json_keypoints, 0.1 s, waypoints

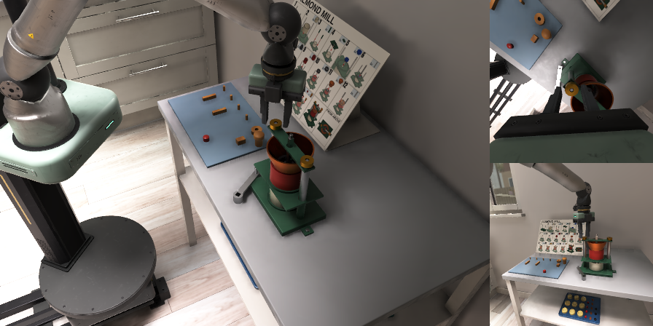R 619 112 212, 0 0 -100, 100 8 0, 37. Camera 821 -591 806, -26 66 -71, 93 36 -1
{"arm": {"points": [618.4, 112.1, 332.4, 590.3, 109.4, 212.3, 647.2, 113.9, 212.5]}}

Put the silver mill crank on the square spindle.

{"arm": {"points": [616.4, 111.8, 349.4, 588.7, 103.6, 229.5, 644.7, 114.4, 229.4]}}
